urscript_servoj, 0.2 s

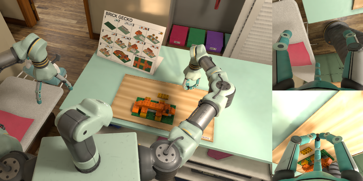R joints 90 51 -97 59 -118 103 -26, 572 -472 67, -2 1 -100, -100 -4 2, 11, tips 0 -13 146, 11 6 146, -12 7 146. L joints 108 45 -89 109 -115 122 -67, 451 218 235, 0 0 -100, 0 -100 0, 142, tips 0 82 147, 71 -41 147, -71 -41 147. Torso joints 370. Base. Camera -209 -106 970, 65 -6 -76, -7 -100 2
servoj([1.5780, 0.8923, -1.6951, 1.0379, -2.0563, 1.7918, -0.4548]) # right
rq_move(236) # right
set_thumb([0.000, -0.013, 0.146]) # right
set_index([0.011, 0.006, 0.146]) # right
set_middle([-0.012, 0.007, 0.146]) # right
servoj([1.8920, 0.7890, -1.5571, 1.9048, -2.0158, 2.1351, -1.1686]) # left
rq_move(0) # left
set_thumb([0.000, 0.082, 0.147]) # left
set_index([0.071, -0.041, 0.147]) # left
set_middle([-0.071, -0.041, 0.147]) # left
set_torso([0.370])
set_base([0.000, 0.000, 0.0000])

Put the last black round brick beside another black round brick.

servoj([1.6546, 0.9941, -1.6980, 1.4374, -2.0823, 1.8949, -0.2731]) # right
rq_move(255) # right
set_thumb([0.000, -0.006, 0.143]) # right
set_index([0.001, 0.001, 0.141]) # right
set_middle([-0.002, 0.001, 0.141]) # right
servoj([1.8916, 0.7886, -1.5576, 1.9033, -2.0162, 2.1347, -1.1695]) # left
